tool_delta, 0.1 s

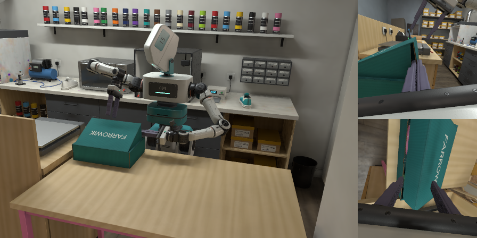R -383 533 1639, -11 89 -44, -21 -45 -87, 73. L -203 619 1587, -97 0 23, 23 -22 95, 2. Base. Camera 747, 1 32 95, 100 -4 0

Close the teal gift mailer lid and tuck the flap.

R500501504500500500500 L499499500500499502501 B500500500
